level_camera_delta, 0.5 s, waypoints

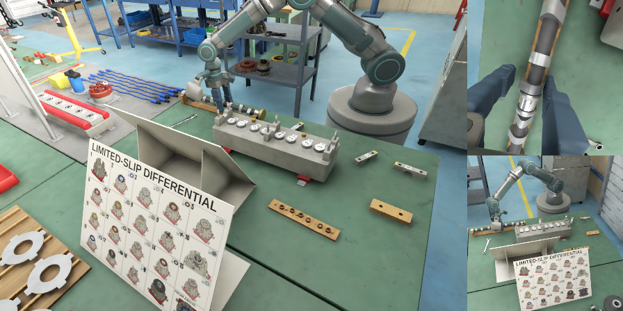R -93 597 1033, 10 99 -8, -55 -2 -84, 52. Base. Camera 633, -4 64 77, 100 7 0

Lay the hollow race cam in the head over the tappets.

R502504502500501500460 B500500500
